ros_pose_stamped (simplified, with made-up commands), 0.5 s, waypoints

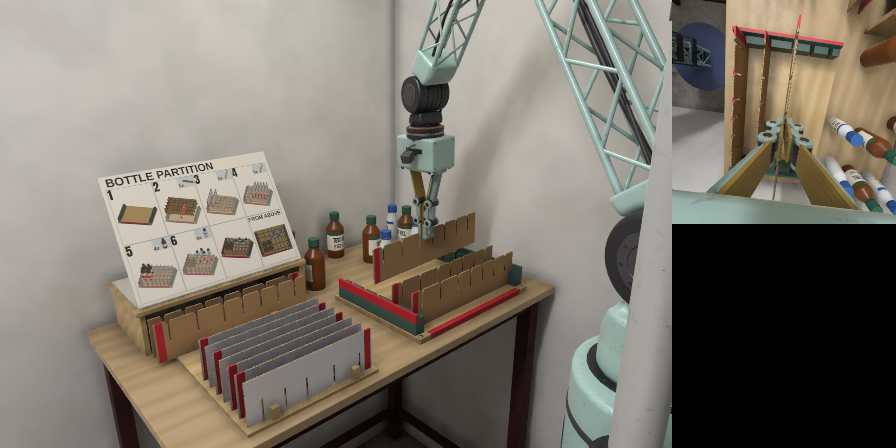R 662 -197 182, 0 -3 -100, 100 0 0, 1. Camera -198 757 620, 75 -58 -31, -62 -78 -4
pose: {position: {x: 0.6620, y: -0.1968, z: 0.1816}, orientation: {x: 0.709, y: 0.705, z: -0.012, w: 0.011}}
gripper: {position: 0.0015}

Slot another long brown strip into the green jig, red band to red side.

pose: {position: {x: 0.6621, y: -0.1961, z: 0.1589}, orientation: {x: 0.708, y: 0.706, z: -0.016, w: 0.014}}
gripper: {position: 0.0000}
